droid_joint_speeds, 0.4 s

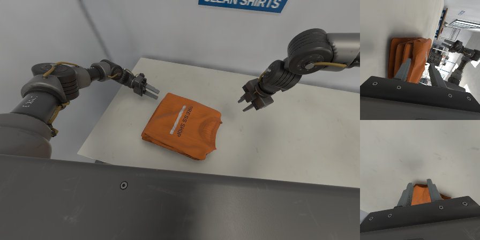R joints 103 43 -109 120 -68 -6 49, 493 -255 172, 18 10 -98, -87 -45 -21, 36. L joints 74 31 -107 52 -32 74 -59, 577 178 105, -26 -91 -31, -9 -30 95, 47. Torso joints 763. Base. Head 5 60. Camera 117 5 642, 50 4 -87, 9 -100 0

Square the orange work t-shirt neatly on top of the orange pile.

[0.00, 0.00, 0.00, 0.00, 0.00, 0.00, 0.00, 0.67, -0.02, -0.07, 0.01, -0.07, 0.02, 0.00, 0.03, 0.58, 0.000, 0.000, 0.000, 0.000, 0.00, 0.00]
